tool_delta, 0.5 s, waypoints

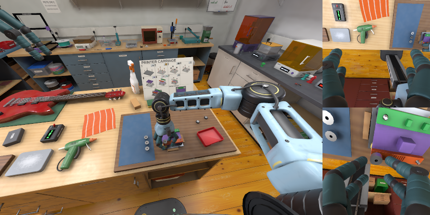R 25 491 244, 11 96 -27, 93 0 37, 29, tips 19 -22 131, 19 23 131, -19 22 131, -19 -23 131. L -372 96 282, 0 100 0, 98 0 17, 112, tips 19 66 131, 19 -66 131, -19 -66 131, -19 66 131. Base. Head -10 45. Camera 1447, 0 71 70, 100 0 0

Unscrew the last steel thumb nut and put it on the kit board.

R510485496542500639501t500499500i500500500m500500500r500500501 L500500500500500500500 B500500500
